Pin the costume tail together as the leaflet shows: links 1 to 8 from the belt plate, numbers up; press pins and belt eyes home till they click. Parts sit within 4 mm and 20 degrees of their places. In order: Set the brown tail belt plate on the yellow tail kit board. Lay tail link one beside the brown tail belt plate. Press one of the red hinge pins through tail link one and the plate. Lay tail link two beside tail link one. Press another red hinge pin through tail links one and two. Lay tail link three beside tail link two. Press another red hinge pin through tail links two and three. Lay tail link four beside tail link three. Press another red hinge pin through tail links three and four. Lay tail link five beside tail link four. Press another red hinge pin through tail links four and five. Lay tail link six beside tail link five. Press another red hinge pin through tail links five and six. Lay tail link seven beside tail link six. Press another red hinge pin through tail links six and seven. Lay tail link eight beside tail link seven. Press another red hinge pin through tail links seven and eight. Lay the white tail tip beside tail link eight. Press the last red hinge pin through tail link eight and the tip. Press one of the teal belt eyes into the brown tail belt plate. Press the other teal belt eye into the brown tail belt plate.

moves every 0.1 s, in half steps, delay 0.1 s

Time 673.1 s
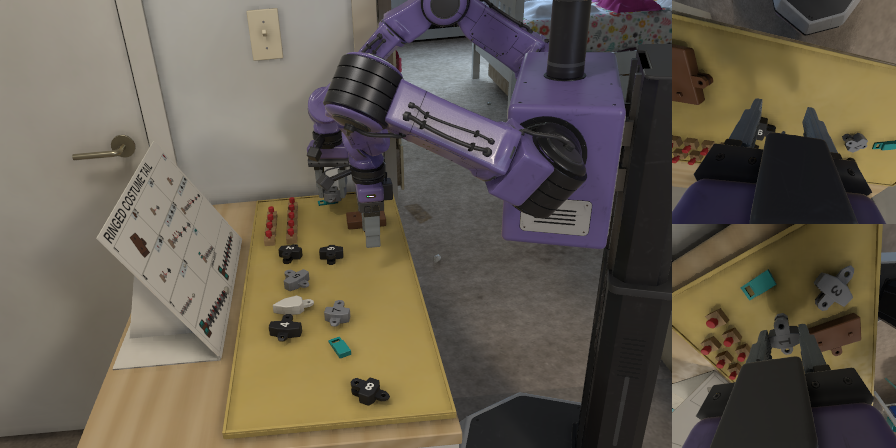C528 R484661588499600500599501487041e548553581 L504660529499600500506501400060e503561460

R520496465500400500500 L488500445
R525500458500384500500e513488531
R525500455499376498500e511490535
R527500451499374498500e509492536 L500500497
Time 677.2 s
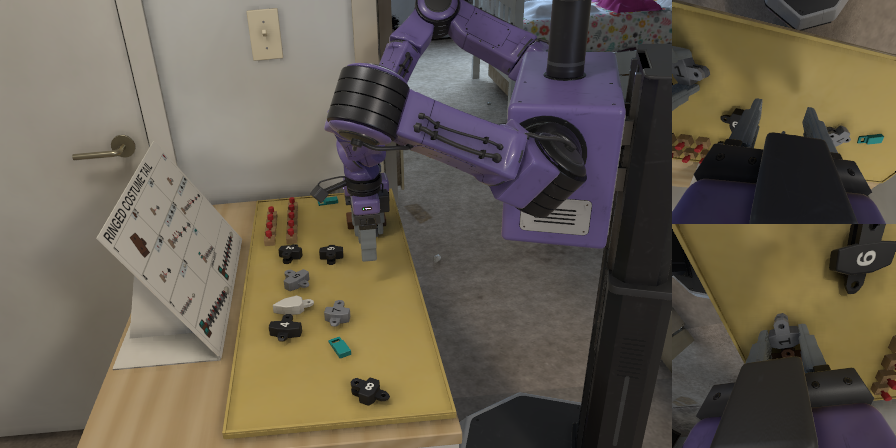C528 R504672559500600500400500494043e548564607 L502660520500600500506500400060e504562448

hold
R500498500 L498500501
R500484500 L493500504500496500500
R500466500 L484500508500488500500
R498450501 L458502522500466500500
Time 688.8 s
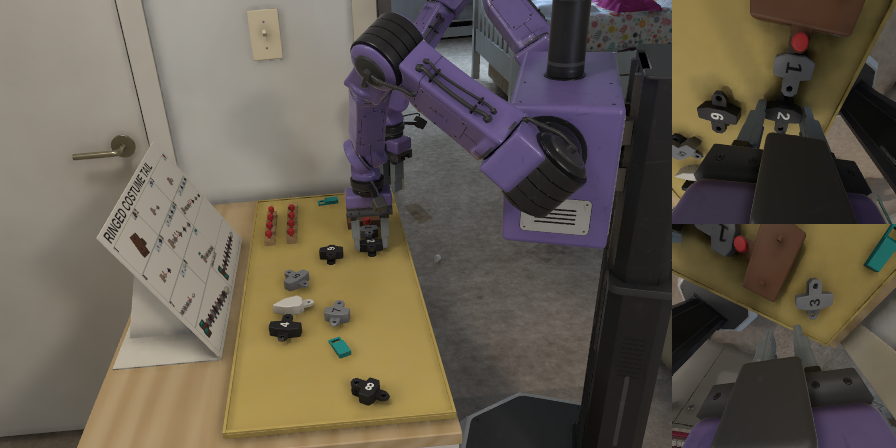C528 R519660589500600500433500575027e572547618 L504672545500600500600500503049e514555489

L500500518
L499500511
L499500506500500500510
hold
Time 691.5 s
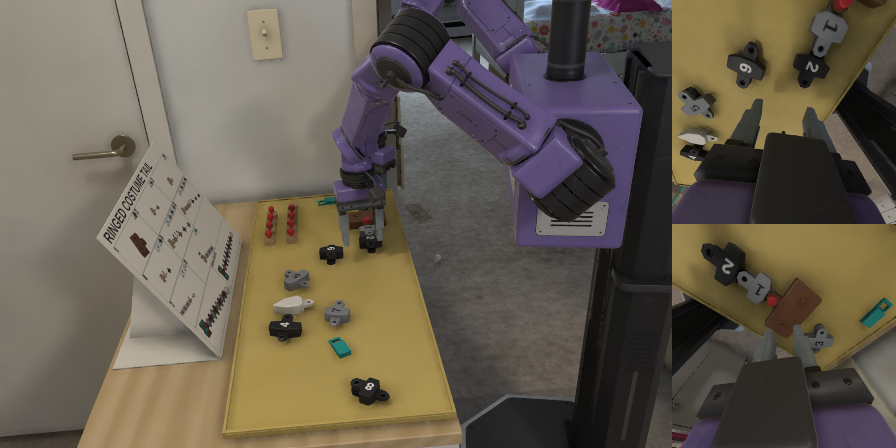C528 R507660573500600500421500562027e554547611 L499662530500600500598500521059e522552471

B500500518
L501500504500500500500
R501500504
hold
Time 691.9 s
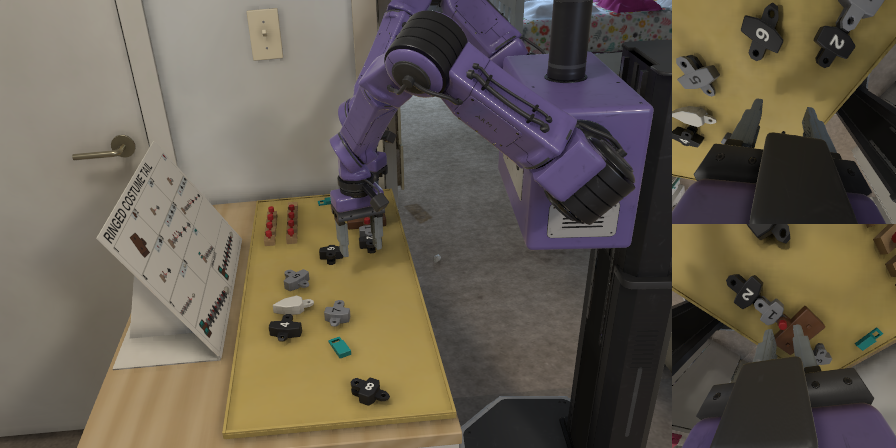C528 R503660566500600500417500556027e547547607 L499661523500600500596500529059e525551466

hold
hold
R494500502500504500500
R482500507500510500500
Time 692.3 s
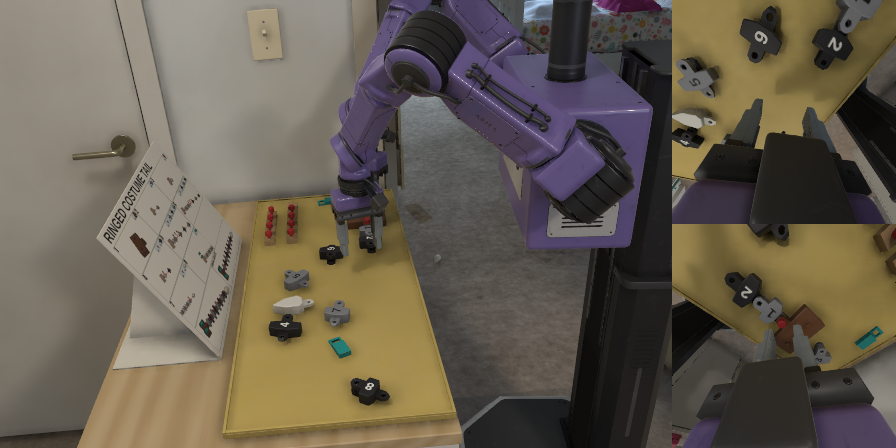C528 R503660567500600500417500556027e548547607 L499661523500600500596500528059e525552466

R454502517500524500500
R425504529500540500500
R390504543500558500500
R365506553500570500500e448542481
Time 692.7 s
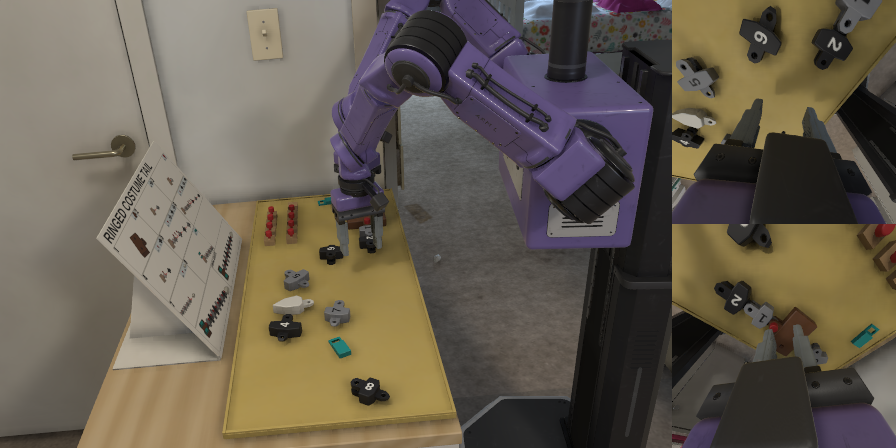C528 R500660568500600500421500562027e546548607 L499661524500600500596500528059e525552466

R350506560500580500500e440554477
R343506561500584500500e433564473
R341506562501584502500e431574467
R343506561501582502500
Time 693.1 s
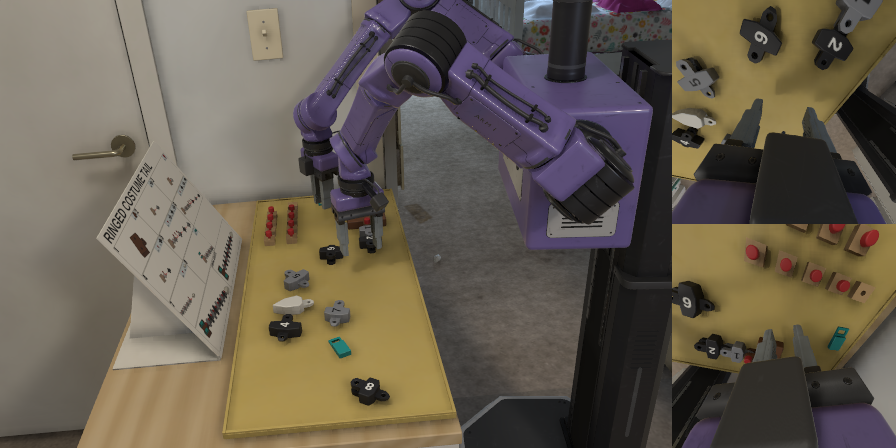C528 R479661576500600500449500586027e537555603 L499661524500600500596500528059e525552466

R356510555501576502500
R376514548500566503500
R410518533500548503500
R444518521500530503500
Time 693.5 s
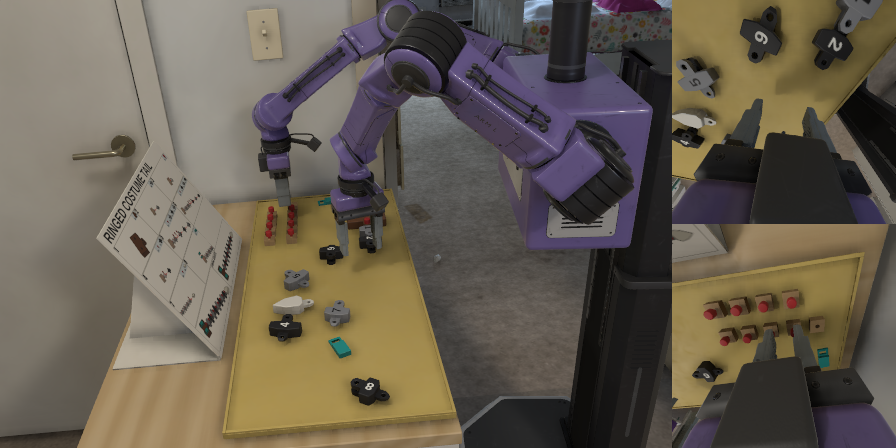C528 R453663586501600500495500600027e526569597 L498661523500600500596500528059e525552466

R472512510501516502500
hold
hold
hold
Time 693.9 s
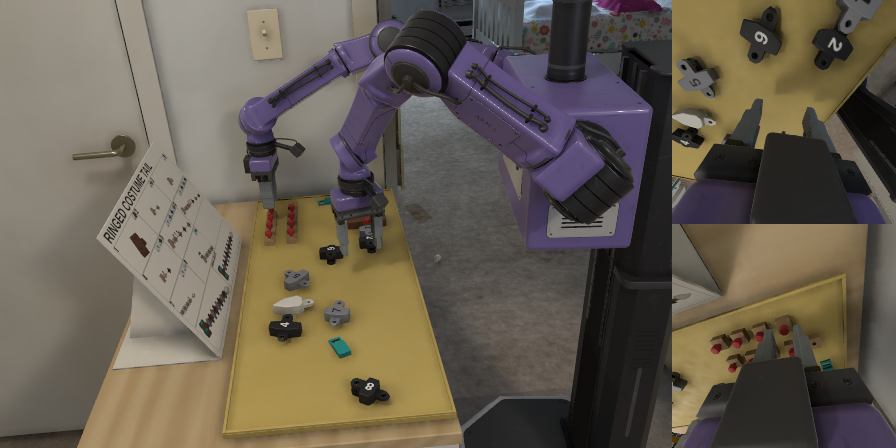C528 R446665589501600500508500600027e523577594 L499661524500600500596500528059e525552466

hold
R500508500
R500514500
R502520499
R502522499
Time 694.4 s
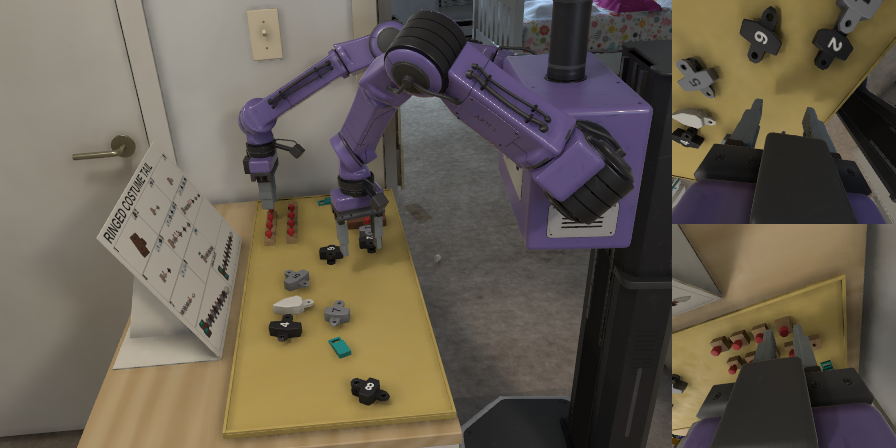C528 R446666589500600500509500600027e522578594 L499661523500600500596500528059e525552466

hold
R500510500498500501473
hold
hold
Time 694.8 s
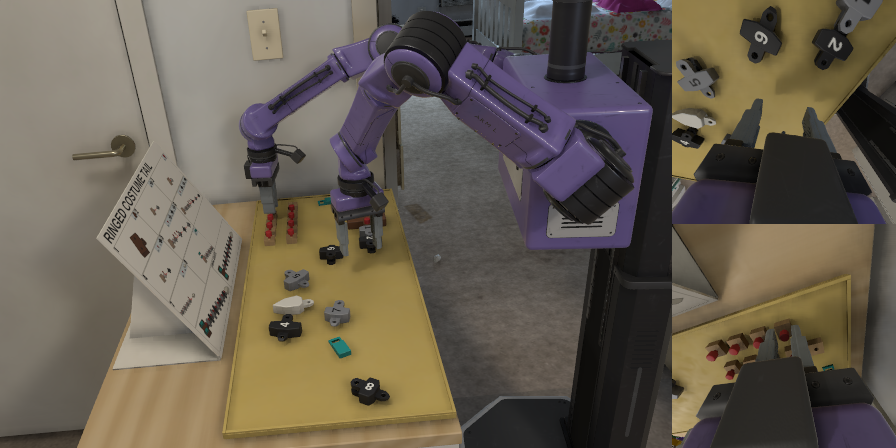C528 R446669589500600500509500600013e522579594 L498661524500600500596500528059e525552466

hold
R500500500 L499500498
R500484500 L502500490
R500464500 L505498475
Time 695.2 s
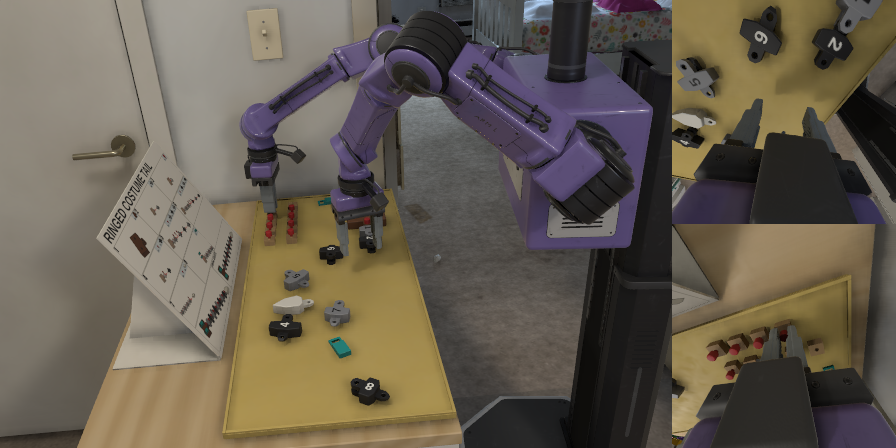C528 R446669589500600500509500600012e522579594 L499661523500600500596500528059e525552466

R500442500 L511496439
R502430499 L518494399
R509440495 L522494370
R519460489502496499500 L524494363
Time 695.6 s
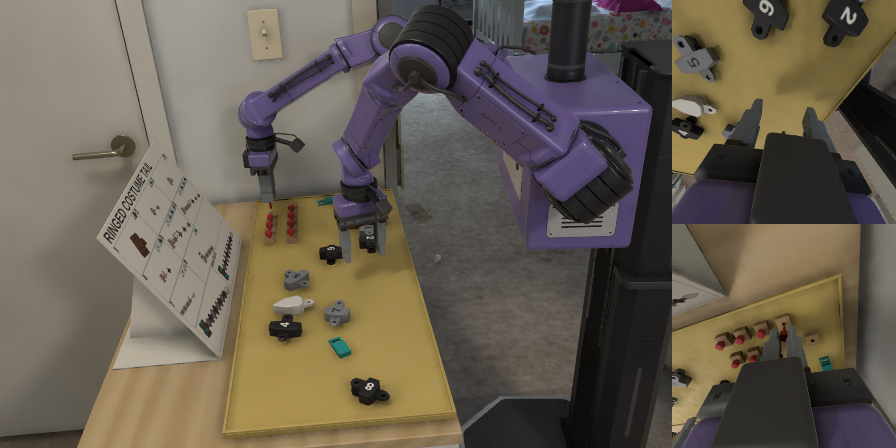C528 R446661589500600500509500600012e523575595 L500661514500600500596500528059e527549461

R547482472502492499500 L521496388
R577492454500486500500e537428513 L515496425
R611498433500482500500e553410513 L509498461e509494467
R636498420500476500500
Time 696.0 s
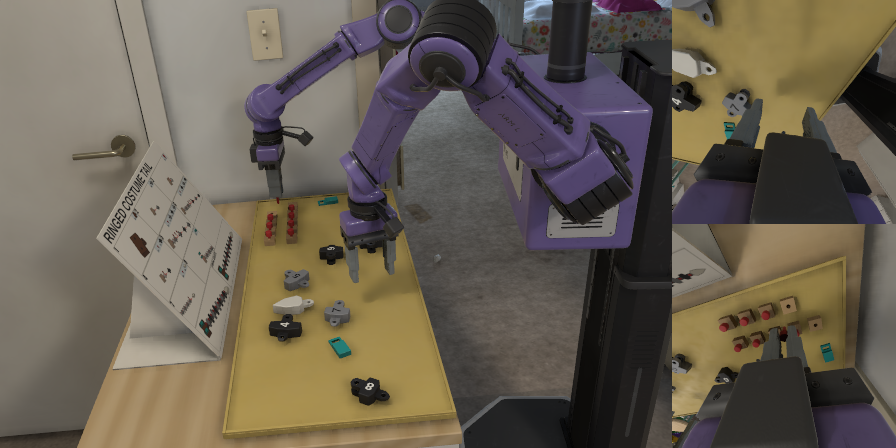C528 R451657586500600500506500600012e527567595 L503660498500600501596500528059e531544447

R652498410499474498500 L502500493
R659498406499474498500 L500500497500500500500
R661500405499474498500
R657502408500474497500e558432473 L500500500
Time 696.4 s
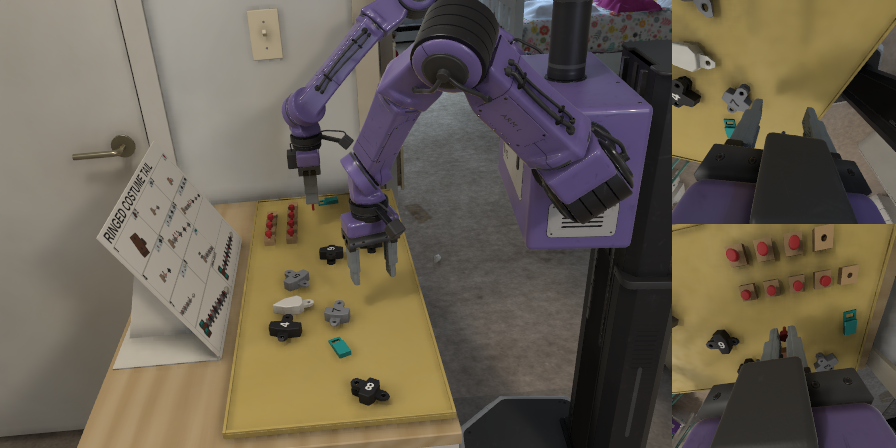C528 R476657571499600500491500600012e537552596 L503660496500600500596500528059e532544445

R647506414500476497500e548446470
R627512425500478497500
R594518445499484498500
R561522464499488498500
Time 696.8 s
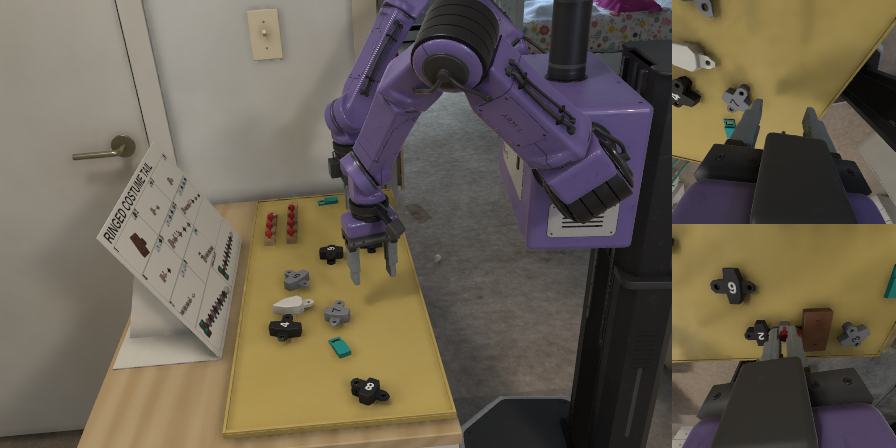C528 R498658558499600501478499598012e545542591 L503660496500600500596500528059e531544445

R531516482
hold
hold
hold
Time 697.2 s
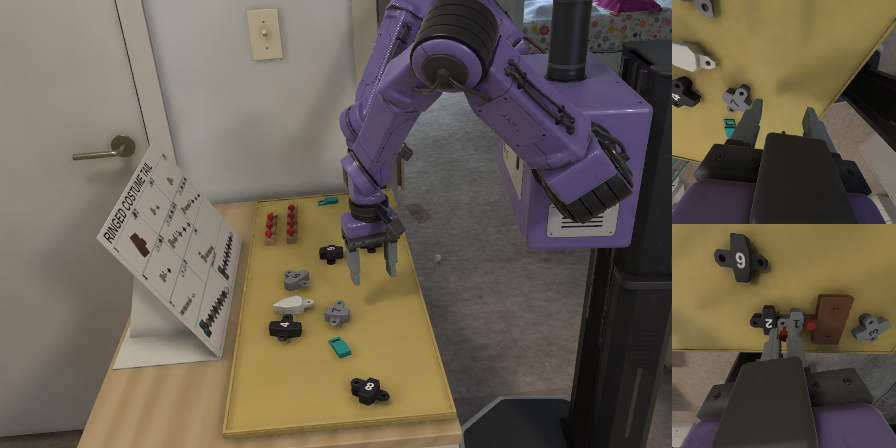C528 R504660555500600500475500597012e546541588 L503660496500600500596500528059e531544445

hold
R500500500
hold
L499500498
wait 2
R500506497
R499514496
R499524496
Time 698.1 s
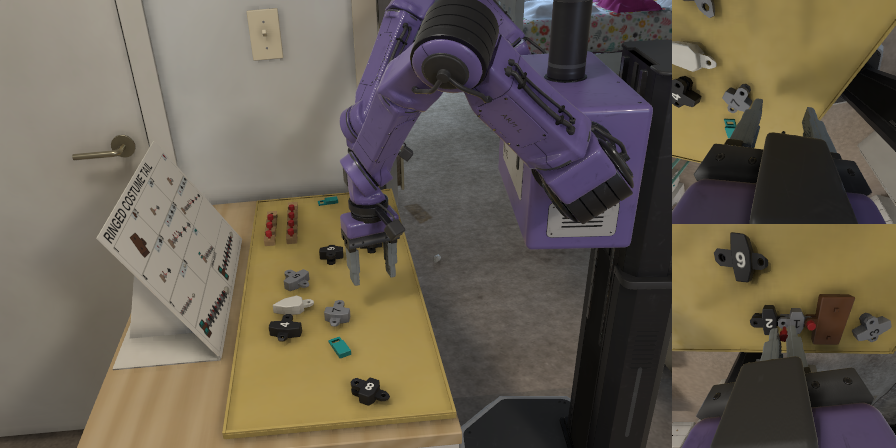C528 R504661554500600500475500597012e546541588 L503660495500600500596500528059e531544445

R500530497
R500534500
R500536500
R500534500
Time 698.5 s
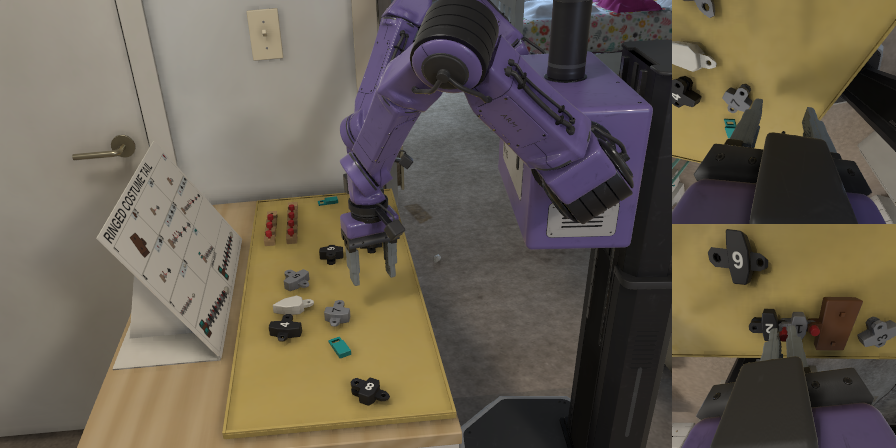C528 R504665554500600500475500597012e543543586 L503660495500600500596500528059e531544445

R500532500
R500522500
hold
hold
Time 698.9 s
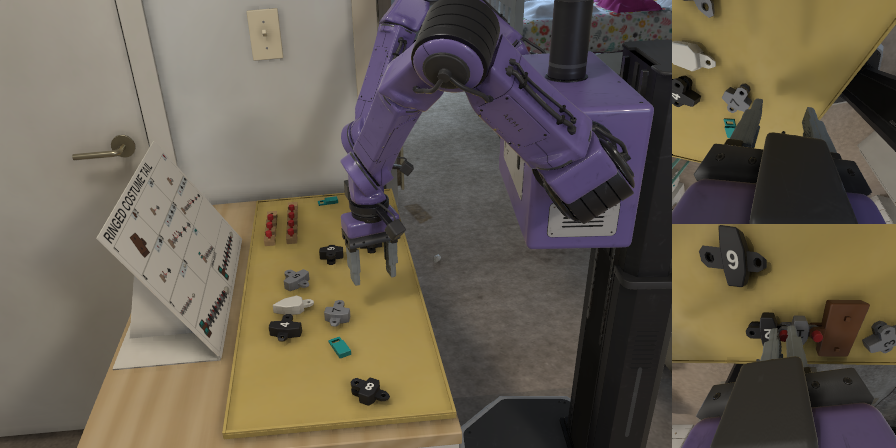C528 R504669554500600500475500597012e541544584 L503660495500600500596500528059e531544445

hold
R500506500
R500504500500500500515
hold
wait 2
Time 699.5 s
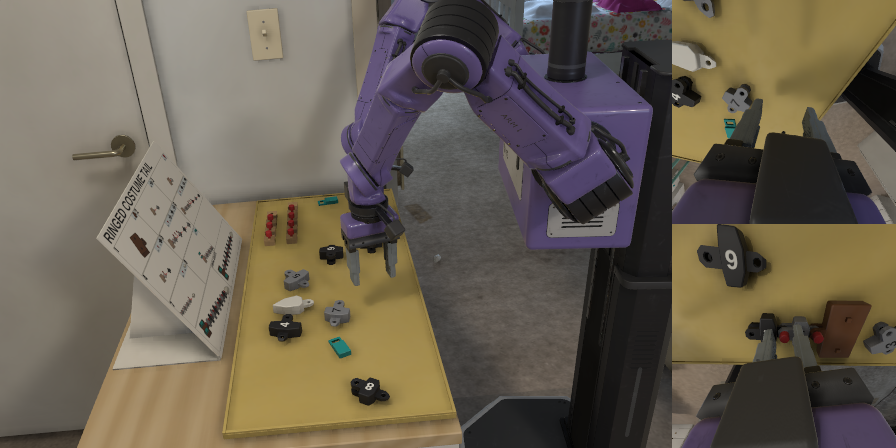C528 R504669554500600500475500597027e541545584 L503660495500600500596500528059e531544445

R502496499
R500484500
R500472500
R501464507
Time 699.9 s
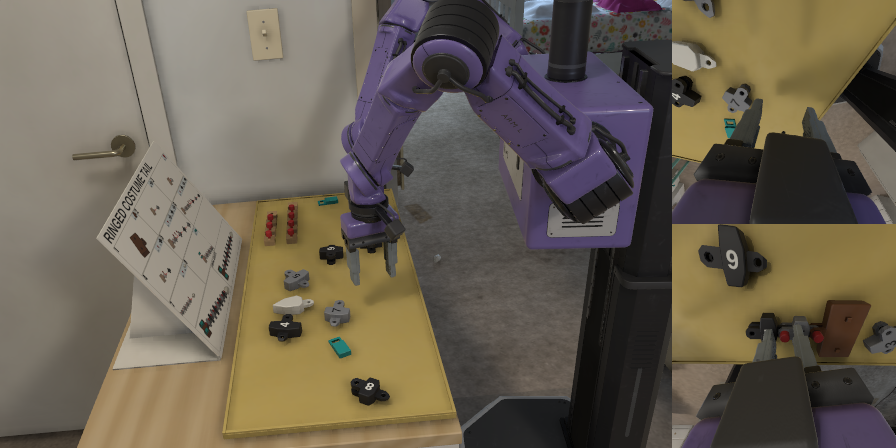C528 R504669554499600500475500597027e541544584 L503660495500600500596500528059e531544445

R501464520500496500540
R502474553500486500540
R502486592502474499536e528502586
R503496635502462499500e536512618
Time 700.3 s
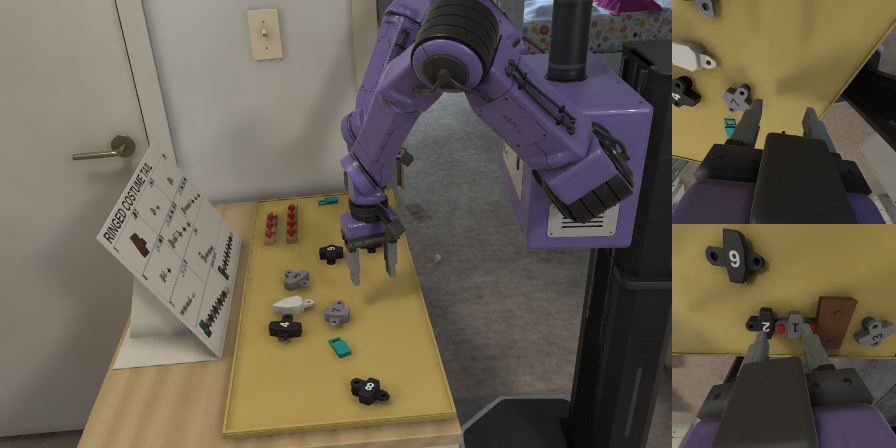C528 R504663556499600500473500596064e545542588 L503660495500600500596500528059e531544445

R505502662502456499500e549520636
R508504668500454500500e556526633
R509508654500458500500e556530617
R508514616502468499500
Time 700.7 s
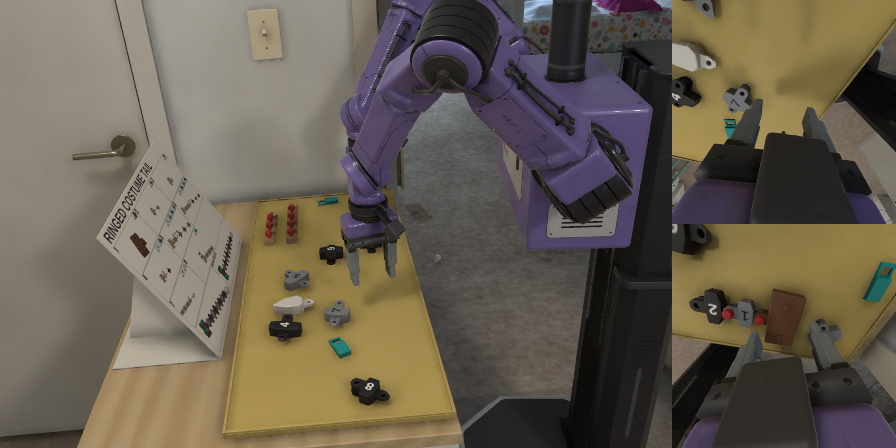C528 R504663579499600500453500588069e551544607 L503660495500600500596500528059e532544445

R504518577502478499500
R502514540
R500508518
hold
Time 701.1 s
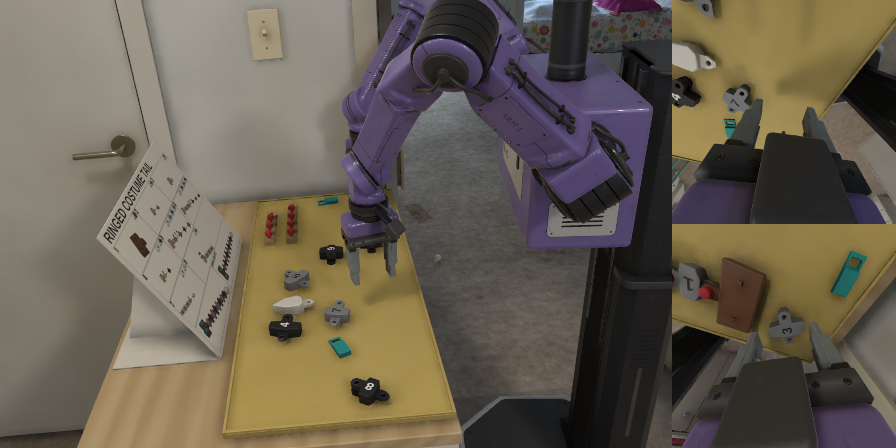C528 R505665594500600499440501580069e556548618 L503660496500600500596500528059e531544445

hold
hold
R499512498
R500526497
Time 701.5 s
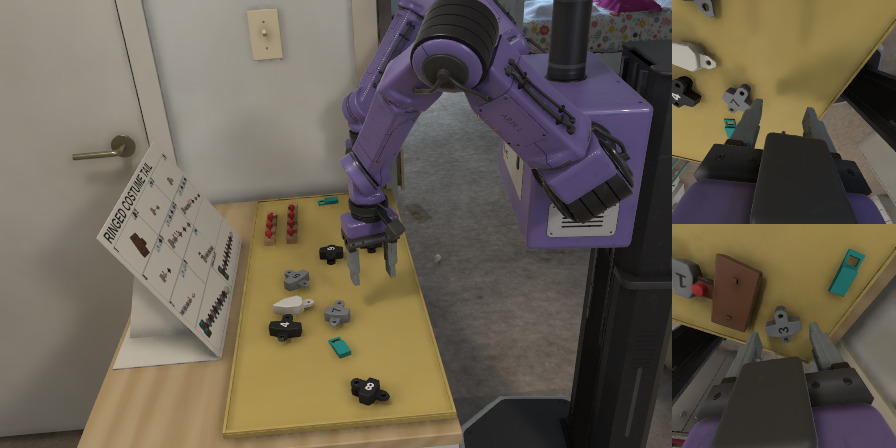C528 R505665595500600500440500580069e556548619 L503660495500600500596500528059e531544445

R500538497
R502540499
R500532500
R500520500500500500474
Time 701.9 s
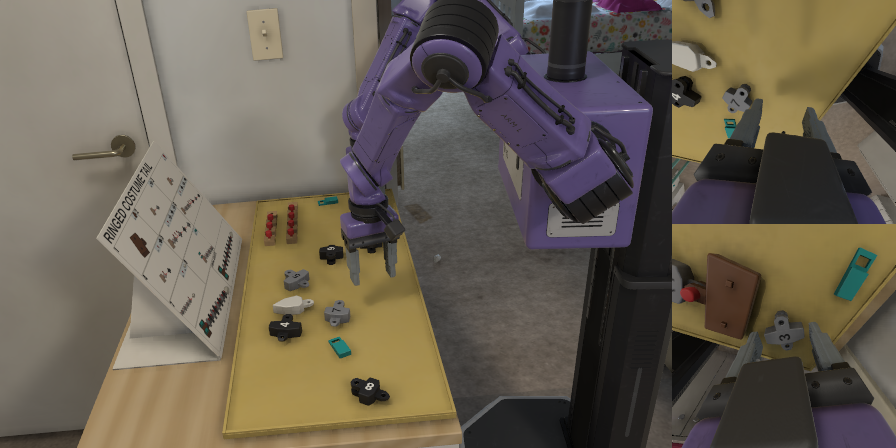C528 R505671595500600500440500580069e553550618 L503660495500600500596500528059e531544445

hold
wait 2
R500500500
R500486500
R500468500
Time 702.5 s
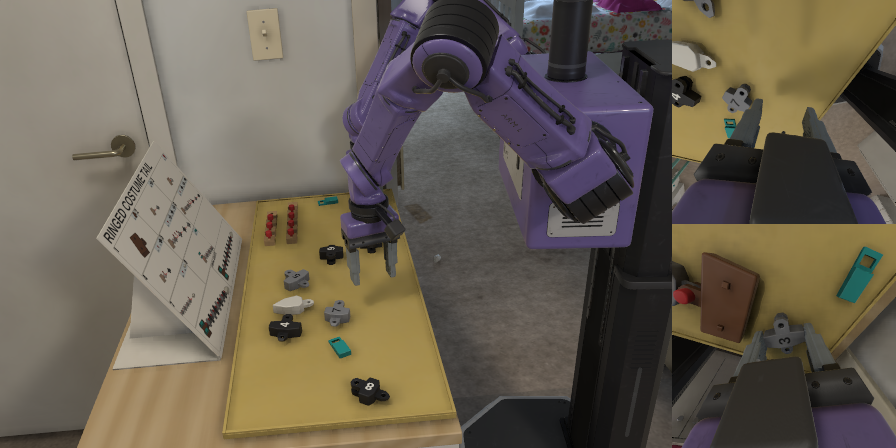C528 R505672595500600500440500580055e551551617 L503660495500600500596500528059e531544445

R500444500e542478509
R501432494500498500500e547476510
R502440477500490500500e534480503
R502460452500478500500e511484491
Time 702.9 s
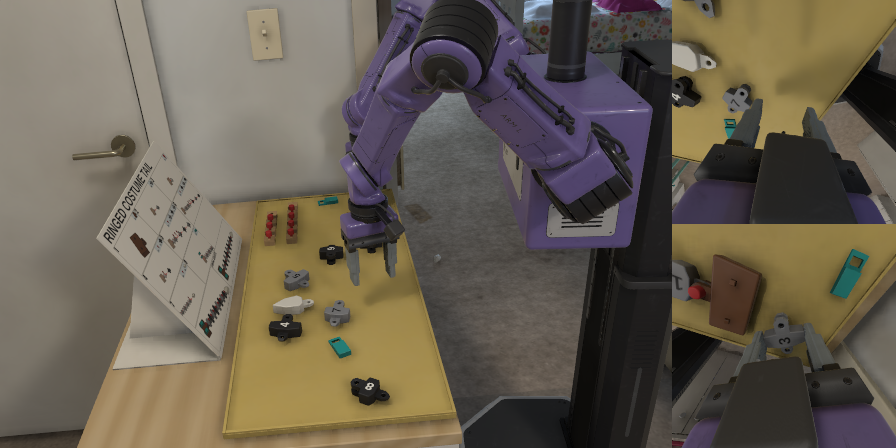C528 R505666595500600500440500580055e556548618 L503660495500600500596500528059e531544445

R499480412500462500500e480490473
R498492379500446500500e456496456
R498498348500434500500e440500441
R498500332500428500500e432506431
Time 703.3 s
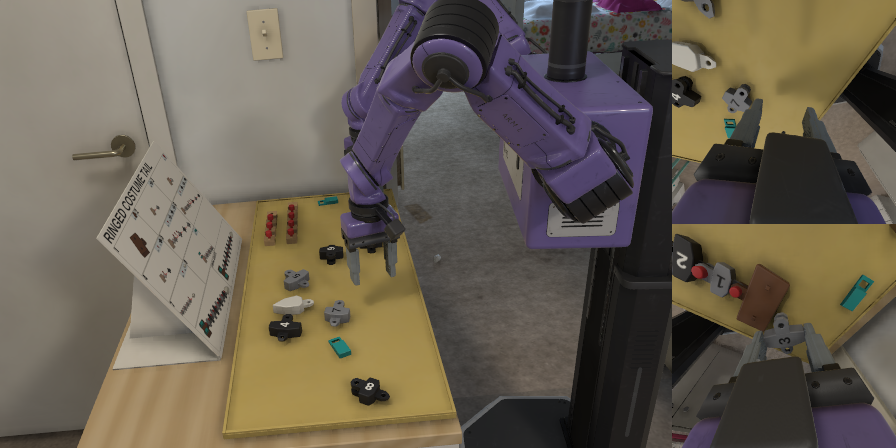C528 R505661584500600500428500569055e555546615 L503660496500600500596500528059e531544445

R500500323498424501500
R500500323497424500500
R502502324497424500500
R501506333497428500500
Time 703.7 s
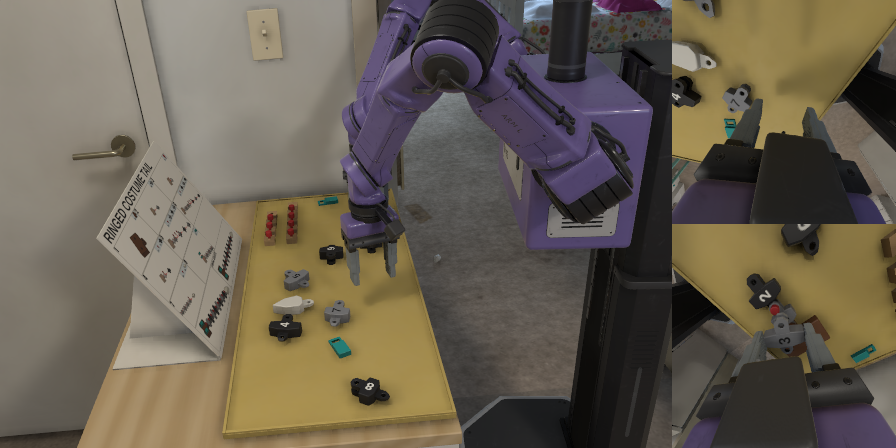C528 R505660558500600501407499536055e545547603 L503660495500600500596500528059e532544445

R500520357497438500500e439538421
R500534388497452500500e446542433
R501544429497470500500e457540452
R500542463498484501500e470530467
